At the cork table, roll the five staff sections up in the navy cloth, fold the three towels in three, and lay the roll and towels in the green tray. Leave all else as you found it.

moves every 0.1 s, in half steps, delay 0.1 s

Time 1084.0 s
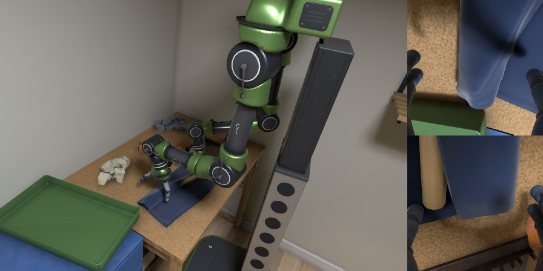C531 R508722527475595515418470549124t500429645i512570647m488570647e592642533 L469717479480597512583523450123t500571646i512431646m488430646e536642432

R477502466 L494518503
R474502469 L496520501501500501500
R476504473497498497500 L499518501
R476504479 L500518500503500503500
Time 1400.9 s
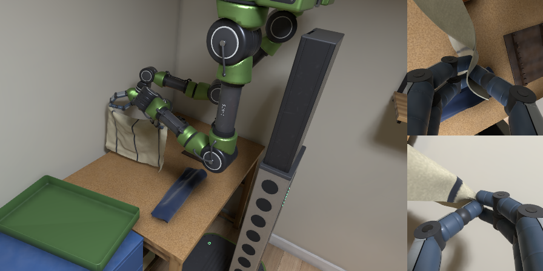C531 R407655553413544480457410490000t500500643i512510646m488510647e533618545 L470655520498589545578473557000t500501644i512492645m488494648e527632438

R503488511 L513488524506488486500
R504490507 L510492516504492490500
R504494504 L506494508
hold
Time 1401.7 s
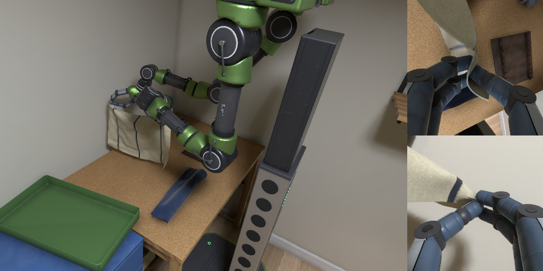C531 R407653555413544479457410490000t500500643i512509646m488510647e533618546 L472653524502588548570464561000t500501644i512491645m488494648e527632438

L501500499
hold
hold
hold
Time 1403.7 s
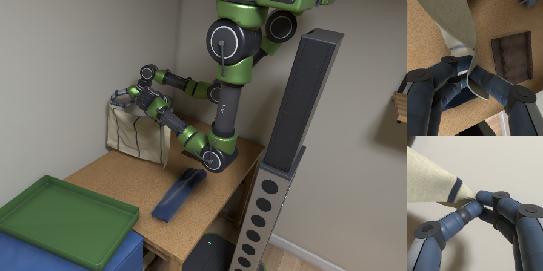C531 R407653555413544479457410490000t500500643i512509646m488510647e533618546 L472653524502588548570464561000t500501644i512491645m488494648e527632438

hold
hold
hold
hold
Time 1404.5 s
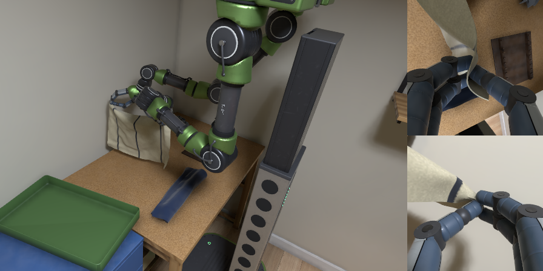C531 R407653555413544479457410490000t500500643i512509646m488510647e533618546 L472653524502588548570464561000t500501644i512491645m488494648e527632438

R499498493500498500500 L500500492499498501500
R494498486 L496500484496498504500
R486500469 L486500469492496506500
R477500455500498503500 L479498456487494507500
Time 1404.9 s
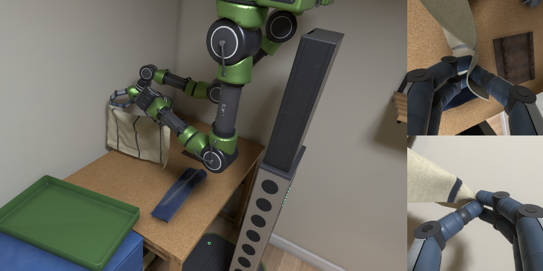C531 R406653553413544478457410489000t500500643i512509646m488510647e532618545 L471653522500589546570467563000t500501644i512491645m488494648e528632437

R467500439500496503500 L470498442483492509500
R463500429500496500500 L464500431480490511500
R461500425500496500500 L460500427476490513500
R459498425500496500500 L461500425476490513500
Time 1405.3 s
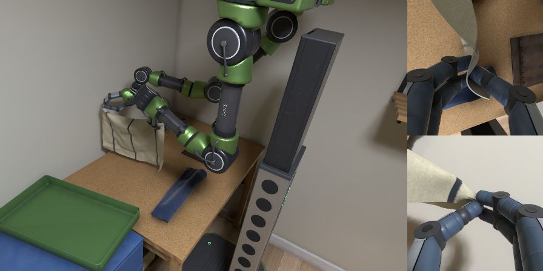C531 R401654544413544477458410489000t500500643i512509646m488510647e528616543 L466653512494592538569476569000t500501644i512492645m488494648e528632437

R460500424500496500500 L460500427476490513500
R459498425500496500500 L460500427477488514500
R461500425500496500500 L460500427477488514500
R461500425500494500500 L461500425477490514500
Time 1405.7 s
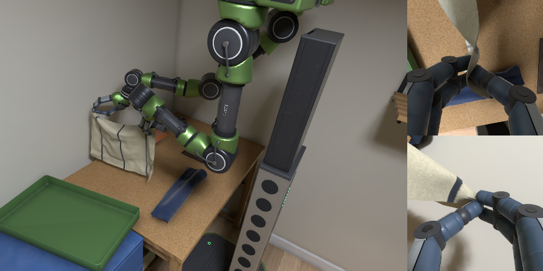C531 R393654531414544475458410488000t500500643i512509646m488510647e521611539 L458653499484596525565491575000t500501644i512492645m488494648e529632438

R461500425 L461500425476490513500
R460498427500496500500 L461500428476490513500
R464498431500496500500 L464500434479488513500
R470498439 L469500441482488513500
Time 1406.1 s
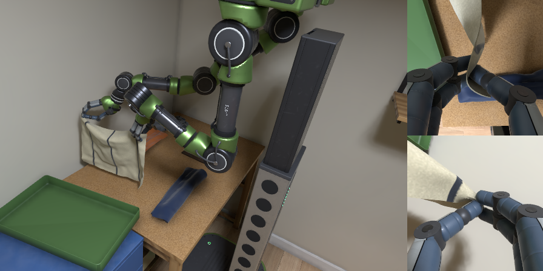C531 R385654516415544472458410487000t500500643i512509646m488510647e511601532 L449654485475596510560508580000t500501644i512492645m488494648e528632439

R480498455 L479500456487492510500
R487498470500498500500 L489500472490494507500
R497502489 L497502489
R506506503 L504506501494500500500
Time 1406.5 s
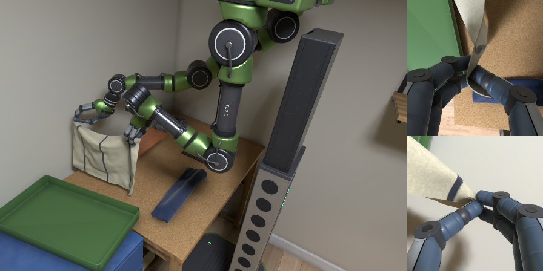C531 R381655510415544471458410486000t500500643i512509646m488510647e506596530 L446654478471596503556515581000t500501644i512492645m488494648e529632439

R514520514 L511516514
R519528524 L519526524497500500500
R523538531 L524536532499498501500
R527542535 L527540535499496501500
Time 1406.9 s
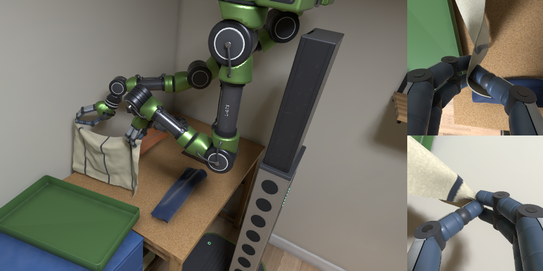C531 R383659512415544471458410486000t500500643i512509646m488510647e506596530 L448657481471596501556517581000t500501644i512492645m488494648e529632438

R530542535 L528544539499496501500
R530544535 L528544539
R528540534 L530544541500498503500
R528542534 L530544541500496503500
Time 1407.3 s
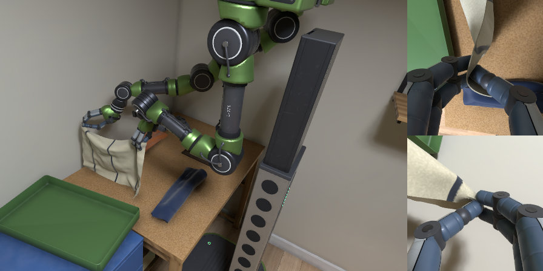C531 R387666518415544471458410486000t500500643i512509646m488510647e510600533 L452665487470595499555518582000t500501644i512492645m488494648e533631436

R530538532 L530544541
R530534532500498500500 L528544542500498500500
R531534531 L528544542500498500500
R530532530501498499500 L528542542
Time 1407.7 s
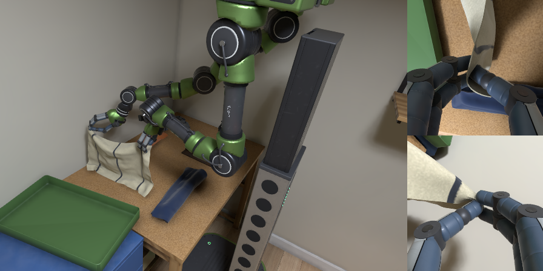C531 R391673524415544471458410486000t500500643i512509646m488510647e513603536 L456673494469595498553519583000t500501644i512492645m488494648e535631433

R530534530 L530542541
R530530530501498499500 L530540541501498499500
R530528527 L530542541
R531528525501498499500 L530542544
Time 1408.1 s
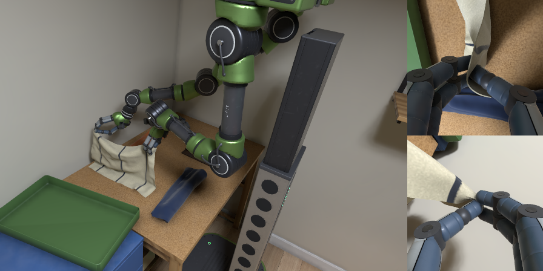C531 R396679529416545470457411485000t500500643i512509646m488510647e516606538 L461680501470595497552519583000t500501644i512492645m488494647e534631431

R530526527 L528542542
R530526527500498497500 L528542542500498500500
R530524524 L527542541
R527522521 L527542541501498499500
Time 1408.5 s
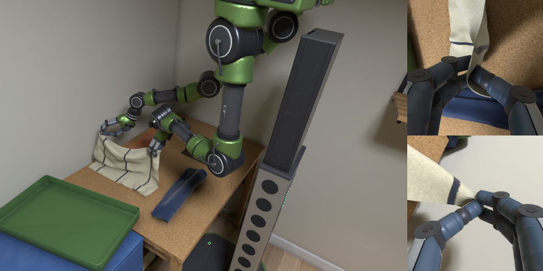C531 R401684533417546469457411484000t500500643i512509646m488510647e519609540 L465688508470595497551519584000t500501644i512492645m488494647e532631431

R528520520501498499500 L528544539501498499500
R527518518 L527546538
R526516517501496499500 L527546538500498500500
R526514517 L526548537499498499500
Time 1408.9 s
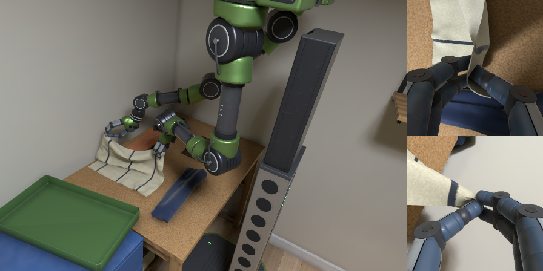C531 R405688537418547469456412483000t500500643i512509646m488510647e523612542 L470697516471596496550518584000t500501644i512492645m488494647e528632434

R526514517500496497500 L526548537497498500500
R524514515 L524550535499498499500
R523512514501498499500 L523548537499496499500
R526512511501498499500 L524550535
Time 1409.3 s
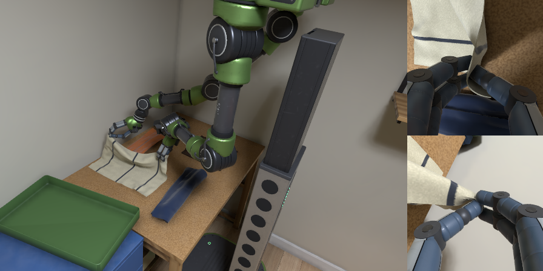C531 R409690539419548467455412482000t500500643i512509646m488510647e525613543 L474705522471596495549519585000t500501644i512492645m488494647e526632437

R524512510501498499500 L526548537497496500500
R524510510500498497500 L526548537
R523510508501496499500 L524546538497498500500
R525512506 L524546538
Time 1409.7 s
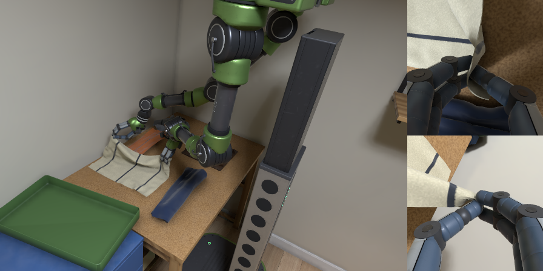C531 R413693541420550466454413481000t500500643i512509646m488510647e528616544 L478714529472596492547521585000t500501644i512492645m488494647e522632444

R527512504500496500500 L526546539496500499500
R525510503500496500500 L527544538496500499500
R524510501 L524542535496500499500
R523510500500496500500 L520536531496498499500
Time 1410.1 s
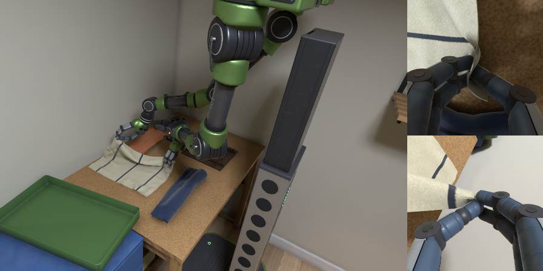C531 R417695542421550465454413480000t500500643i512509646m488510647e532618544 L482722535472595489547523585000t500501644i512492645m488494647e519631452

R517506500 L516526524
R511502500 L511516517499500499500
hold
R504500499
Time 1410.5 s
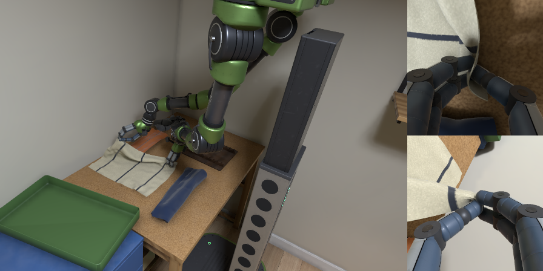C531 R419696542421550464455413479000t500500643i512509646m488510647e533619544 L484726539473595488547524585000t500501644i512492645m488494647e517630457

hold
L501500499
hold
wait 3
Lt500494497i500501500m500507497
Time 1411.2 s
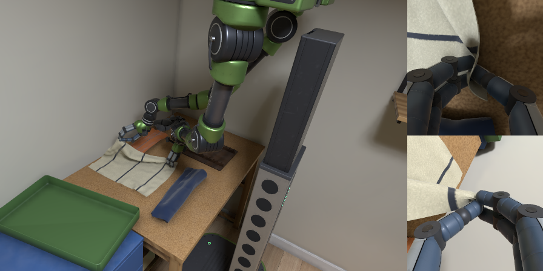C531 R419697542421550464455413479000t500500643i512509646m488510647e533619544 L484726539473596488547524585000t500501644i512492645m488494647e517630458

L503498500t500533509i500469508m500471506
Lt500560506i500449506m500443503
Lt500566500i500442500m500439499
Lt500553493i500460494m500457493
Lt500549487
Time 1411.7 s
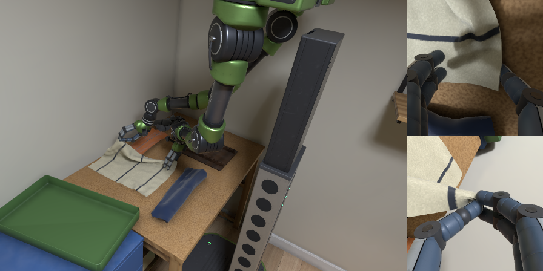C531 R419696542421550464455413479000t500500643i512509646m488510647e533619544 L484725539473596489547523585088t500544652i512439651m488440651e517630457

Lt500541485
R503498503 Lt500532485
L504506504t500517490
L506500506t500506496m500499500
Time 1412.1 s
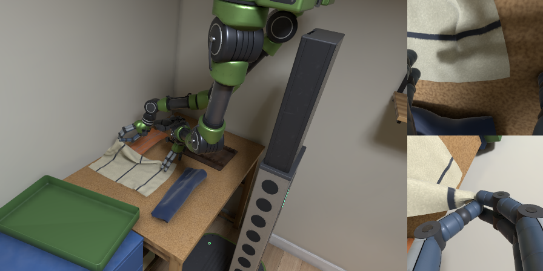C531 R419697542421550464455413479000t500500643i512509646m488510647e533619544 L484726539473596489547523585126t500590637i512426647m488427647e517630458

L507498504t500498501
L507498504t500494505
L506498506t500491506
L506500508t500489507
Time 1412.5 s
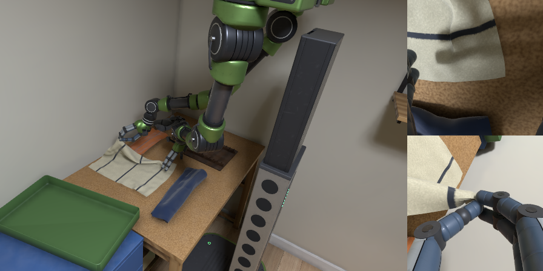C531 R420696542421550464455413479000t500500643i512509646m488510647e534619544 L485726540473596488547524585126t500591637i512426647m488426647e517630459

L506500508t500487507
L506502506t500487506
L503502503t500487506
L503502500t500487505
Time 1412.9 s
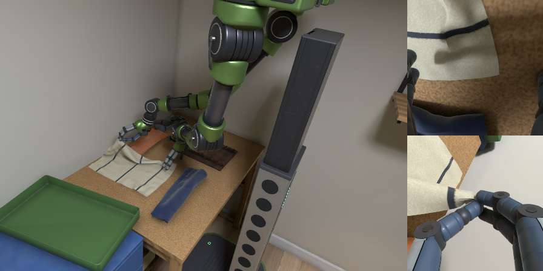C531 R420696542421550464455413479000t500500643i512509646m488510647e534619544 L486726542473596489548523585126t500583642i512426647m488426647e517630460

L501498496499502501500t500488505
L501492493500504500500t500488505
L503478489503510497500
L504460484508518494500t500494502
